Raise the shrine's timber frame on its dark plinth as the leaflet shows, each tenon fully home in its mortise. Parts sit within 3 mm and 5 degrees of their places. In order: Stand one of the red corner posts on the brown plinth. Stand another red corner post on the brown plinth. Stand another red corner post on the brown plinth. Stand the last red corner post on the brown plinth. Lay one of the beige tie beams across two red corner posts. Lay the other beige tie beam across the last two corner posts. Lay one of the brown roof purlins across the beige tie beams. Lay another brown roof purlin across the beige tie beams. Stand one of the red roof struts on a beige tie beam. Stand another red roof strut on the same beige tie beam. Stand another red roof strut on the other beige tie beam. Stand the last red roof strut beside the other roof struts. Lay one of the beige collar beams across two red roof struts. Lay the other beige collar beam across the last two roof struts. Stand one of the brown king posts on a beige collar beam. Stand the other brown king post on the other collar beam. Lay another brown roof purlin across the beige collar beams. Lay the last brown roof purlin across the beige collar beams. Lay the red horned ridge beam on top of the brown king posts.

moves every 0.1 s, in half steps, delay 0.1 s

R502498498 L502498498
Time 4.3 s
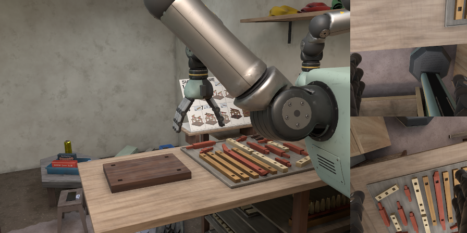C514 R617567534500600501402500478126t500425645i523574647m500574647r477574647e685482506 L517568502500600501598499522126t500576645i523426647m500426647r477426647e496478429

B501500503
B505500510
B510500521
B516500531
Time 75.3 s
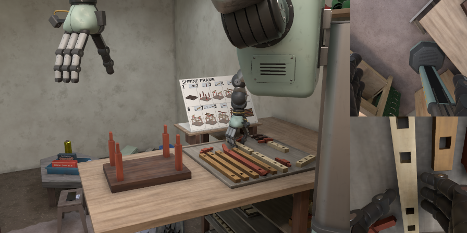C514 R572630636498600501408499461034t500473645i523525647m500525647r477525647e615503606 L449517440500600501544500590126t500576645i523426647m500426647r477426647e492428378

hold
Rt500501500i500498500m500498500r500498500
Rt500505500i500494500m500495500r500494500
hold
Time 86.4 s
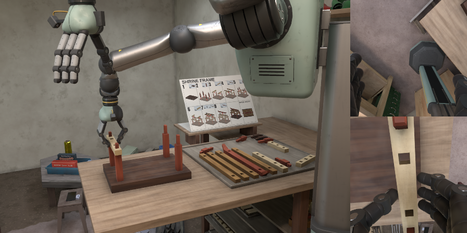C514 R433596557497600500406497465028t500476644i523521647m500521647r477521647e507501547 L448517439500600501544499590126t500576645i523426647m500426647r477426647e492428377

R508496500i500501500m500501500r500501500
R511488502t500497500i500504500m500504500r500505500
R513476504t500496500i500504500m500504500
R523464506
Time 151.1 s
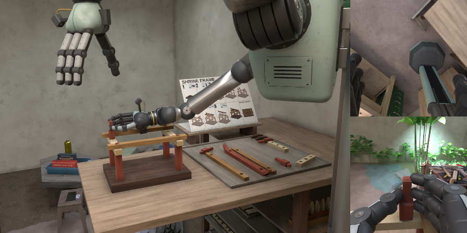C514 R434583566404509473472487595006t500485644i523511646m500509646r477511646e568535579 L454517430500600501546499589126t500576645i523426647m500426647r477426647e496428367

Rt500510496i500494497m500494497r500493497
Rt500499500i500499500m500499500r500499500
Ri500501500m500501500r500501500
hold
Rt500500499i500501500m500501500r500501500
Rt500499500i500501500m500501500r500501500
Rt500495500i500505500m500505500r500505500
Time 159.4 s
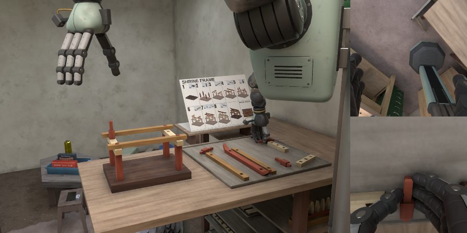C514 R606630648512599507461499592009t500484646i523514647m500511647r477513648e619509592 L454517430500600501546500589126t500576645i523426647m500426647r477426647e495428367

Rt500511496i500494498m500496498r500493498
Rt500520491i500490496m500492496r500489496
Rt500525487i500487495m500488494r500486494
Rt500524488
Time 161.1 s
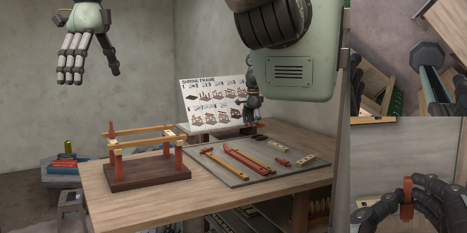C514 R587602636496600502461496592006t500486645i523512646m500510646r477512647e634492589 L454517430500600501546500589126t500576645i523426647m500426647r477426647e495428367

R423446450492500522500
R421450448492500524500
R420458446493498526500
R418462444491498526500
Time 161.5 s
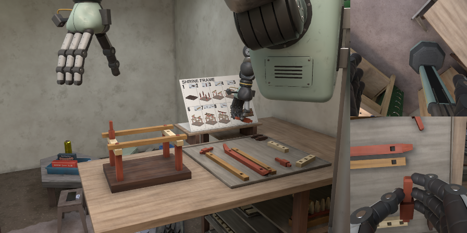C514 R569592625479598497461494592006t500486645i523512646m500510646r477512647e638489587 L454517430500600501546500589126t500576645i523426647m500426647r477426647e495428367

R416466445491500526500
R416468445491500526500
R416470445491500528500
R416474445492500530500
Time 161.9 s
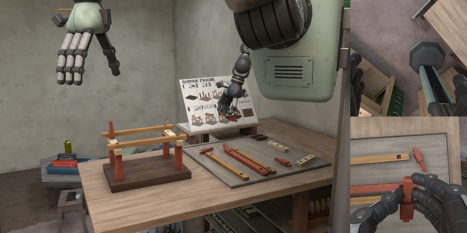C514 R550585613460591491462493592006t500486645i523512646m500510646r477512647e639488586 L454517430500600501546500589126t500576645i523426647m500426647r477426647e495428367

R418476444492500530500
R416478443491498528500
R414480443491498528500
R413480441492500530500
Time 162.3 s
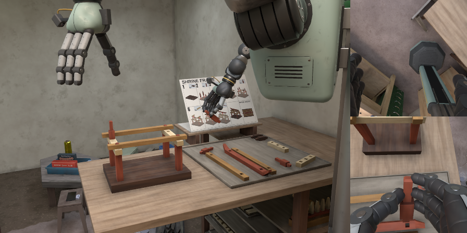C514 R530580600442580484463491592006t500486645i523512646m500510646r477512647e636490588 L454517430500600501546500589126t500576645i523426647m500426647r477426647e495428367

R414482443492500530500
R414484443492500530500
R414486443493500530500
R413486441493500530500
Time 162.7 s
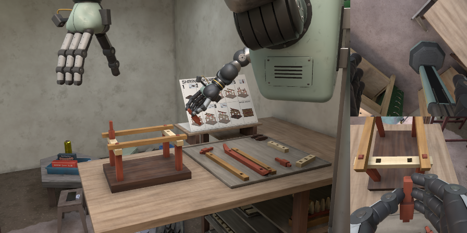C514 R513576590428566480465489593006t500486645i523512646m500510646r477512647e633493589 L454517430500600501546500589126t500576645i523426647m500426647r477426647e495428367

R413486441493500528500e450532518
R411488442493500528500
R410486444493500528500
R415494441492500524500
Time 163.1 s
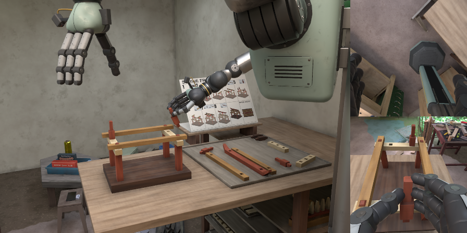C514 R493573577416548476467487593006t500486645i523512646m500510646r477512647e622500593 L454517430500600501546500589126t500576645i523426647m500426647r477426647e495428367

R411490442492500524500
R412492444494500523500
R412494444494500523500
R413494441494500522500e418556489
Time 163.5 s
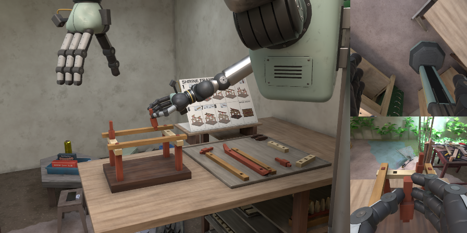C514 R470571564408529473469487594006t500486645i523512646m500510646r477512647e603515593 L454517430500600501546500589126t500576645i523426647m500426647r477426647e495428367

R413498441495500517500e415552484
R414500443495502517500e412554476
R423506448497502515500
R432508454498500511500
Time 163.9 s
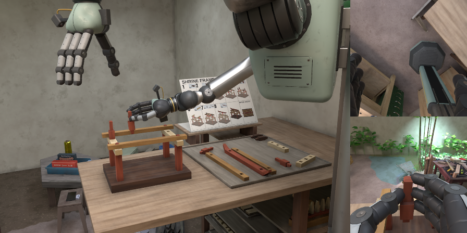C514 R451571552405516473470487595006t500486645i523512646m500510646r477512647e586526589 L453517430500600501546500589126t500576645i523426647m500426647r477426647e496428367

R448514463499500506500
R462520473499500504500
R479522484
R491518494i500488496r500485494
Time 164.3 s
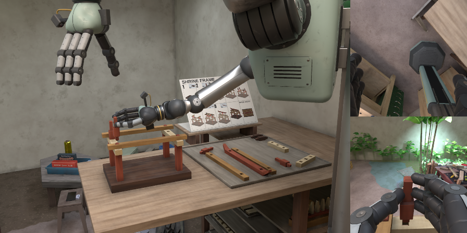C514 R441575546405512472470486595006t500486645i523512646m500510646r477512647e576533583 L453517430500600501546499589126t500576645i523426647m500426647r477426647e496428367

R499510496
hold
hold
R502500500
hold
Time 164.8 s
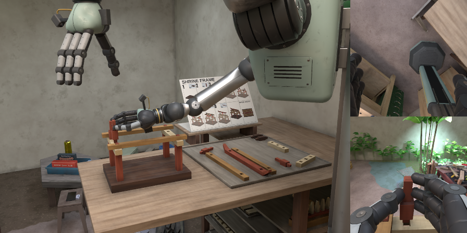C514 R441577545405512472470486595006t500486645i523513647m500510647r477512647e576534582 L454517430500600501546499589126t500576645i523426647m500426647r477426647e496428367

R502498500500502502500
R504500501
R505502503501502504500
R503504504501502504500
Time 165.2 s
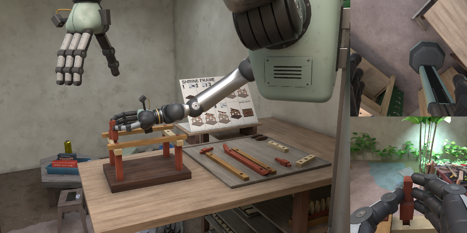C514 R441577546404512473472486595006t500486645i523513647m500510647r477512647e576535582 L453517430500600501546499589126t500576645i523426647m500426647r477426647e496428367

R502508500
R502508498
R502508498
R502508500
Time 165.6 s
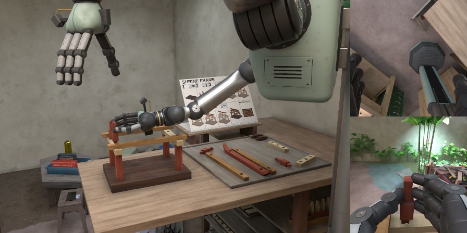C514 R441579546404510474472485595006t500486645i523513647m500510647r477512647e575536581 L453517430500600501546499589126t500576645i523426647m500426647r477426647e496428367

R504508501
R504508499
R502508500
R502508500
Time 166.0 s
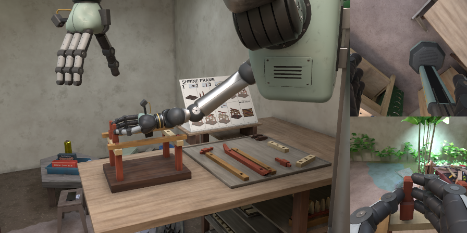C514 R441582546404510474472485595006t500486645i523513647m500510647r477512647e575537580 L453517430500600501546499589126t500576645i523426647m500426647r477426647e496428367

R502508500e491502496
Re491500498
hold
hold
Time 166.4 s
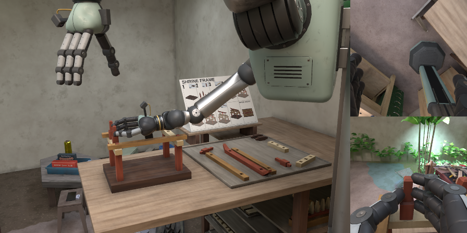C514 R441583546404510474472485595006t500486645i523513647m500510647r477512647e574537580 L454517430500600501546499589126t500576645i523426647m500426647r477426647e496428367

Rt500512495i500493498m500494498r500492497
Rt500500499i500499500m500499500r500499500
Rt500499500i500501500m500501500r500501500
hold
Rt500500499i500501500m500501500r500501500
Rt500499500i500501500m500501500r500501500
Rt500496499i500505499m500505499r500505499
Rt500491500i500508499m500509499r500508499
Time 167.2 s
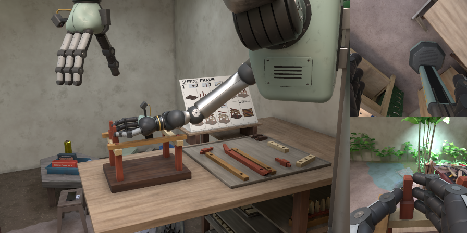C514 R441583546404511474472485595011t500483645i523515648m500512647r477514647e574537580 L453517430500600501546499589126t500576645i523426647m500426647r477426647e496428367

Rt500493500i500506499
Rt500497500r500504500
Ri500501500
hold
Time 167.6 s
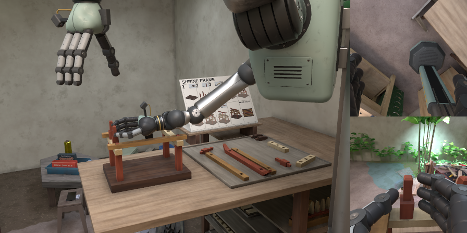C514 R441583546404510474472485595026t500477645i523521646m500521646r477521647e574537580 L453517430500600501546499589126t500576645i523426647m500426647r477426647e496428367

R509494502t500498500i500503500m500503500r500503500
R520488506
R531482512502500500500i500502500r500502500
R538480519508500500500
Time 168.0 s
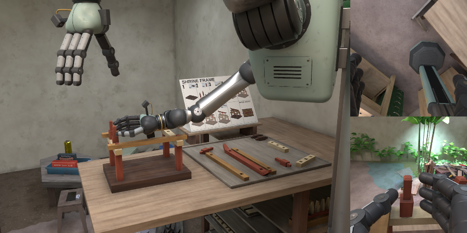C514 R445581547404511474472485595030t500475645i523524646m500523646r477524647e578536582 L453517430500600501546499589126t500576645i523426647m500426647r477426647e496428367

R544480526518498499500
R549482533528494497500
R555484540538492497500t500503500i500497500m500497500r500497500e539444533
R559488544546490495500t500502500i500499500m500499500r500498500
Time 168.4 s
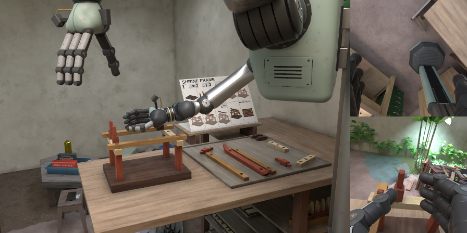C514 R455578554405518474469466589030t500475645i523523646m500523646r477523647e587526589 L454517430500600501546499589126t500576645i523426647m500426647r477426647e496428367

R562490549554486494500t500508498i500496499m500497499r500496499
R565496551560482493500t500502500i500498500m500499500r500498500
R563496551564478494500t500503499m500499500r500498500
R560498548564474492500t500507498i500496499m500496499r500496499
